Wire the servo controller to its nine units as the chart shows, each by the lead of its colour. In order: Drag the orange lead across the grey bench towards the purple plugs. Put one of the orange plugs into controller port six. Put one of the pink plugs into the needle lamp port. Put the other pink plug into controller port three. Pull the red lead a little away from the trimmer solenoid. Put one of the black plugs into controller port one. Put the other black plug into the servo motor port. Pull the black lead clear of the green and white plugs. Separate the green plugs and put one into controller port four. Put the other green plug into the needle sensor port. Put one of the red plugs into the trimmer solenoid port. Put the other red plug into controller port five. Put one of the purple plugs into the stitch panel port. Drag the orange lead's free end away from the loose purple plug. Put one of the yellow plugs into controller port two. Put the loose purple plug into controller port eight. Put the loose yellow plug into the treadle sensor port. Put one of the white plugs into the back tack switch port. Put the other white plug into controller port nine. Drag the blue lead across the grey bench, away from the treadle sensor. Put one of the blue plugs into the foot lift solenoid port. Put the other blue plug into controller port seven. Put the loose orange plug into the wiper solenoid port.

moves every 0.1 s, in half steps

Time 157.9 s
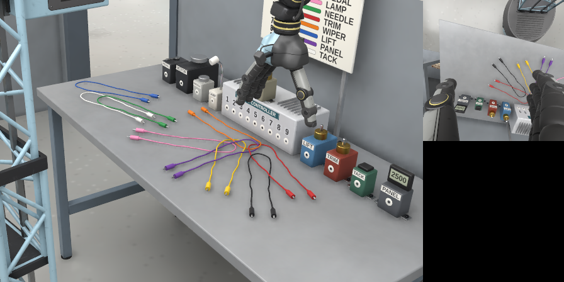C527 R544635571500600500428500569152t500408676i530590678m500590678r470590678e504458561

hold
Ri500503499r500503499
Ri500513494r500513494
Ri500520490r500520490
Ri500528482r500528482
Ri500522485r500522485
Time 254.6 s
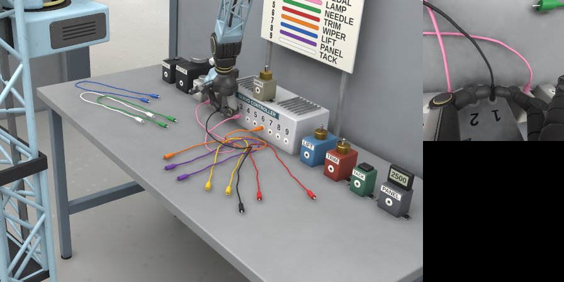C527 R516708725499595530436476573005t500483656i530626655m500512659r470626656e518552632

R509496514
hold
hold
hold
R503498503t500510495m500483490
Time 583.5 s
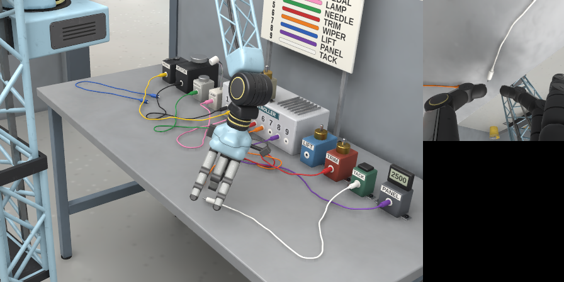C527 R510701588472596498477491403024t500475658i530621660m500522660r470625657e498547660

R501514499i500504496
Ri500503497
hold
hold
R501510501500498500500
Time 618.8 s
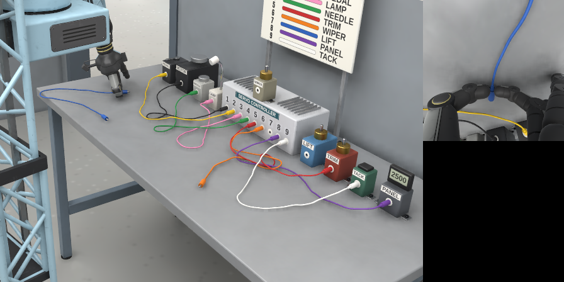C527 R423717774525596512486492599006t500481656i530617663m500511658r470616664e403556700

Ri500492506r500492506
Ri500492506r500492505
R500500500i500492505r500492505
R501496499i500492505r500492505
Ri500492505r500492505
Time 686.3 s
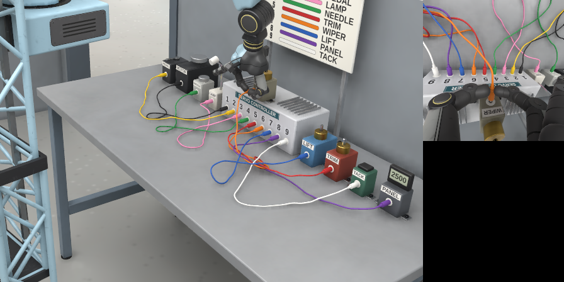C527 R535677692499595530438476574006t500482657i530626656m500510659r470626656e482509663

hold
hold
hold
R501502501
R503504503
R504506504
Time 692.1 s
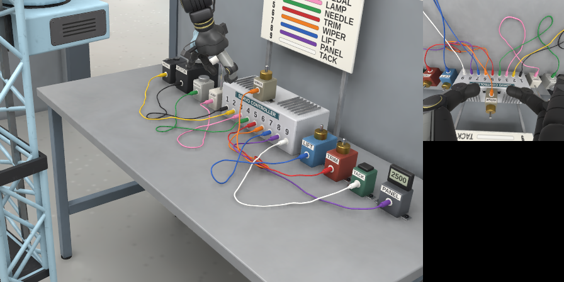C527 R513659676530593522441500580050t500462660i530625657m500535662r470623659e446489674

hold
hold
hold
hold
hold
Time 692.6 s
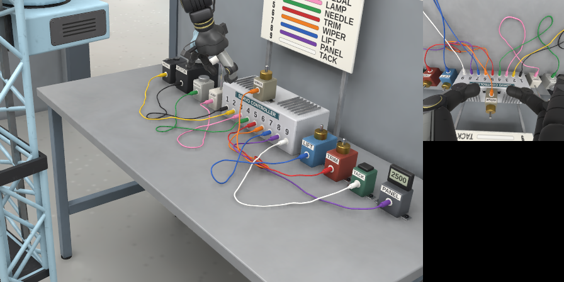C527 R513659676530593522441500580050t500462660i530625657m500535662r470623659e446489674

done
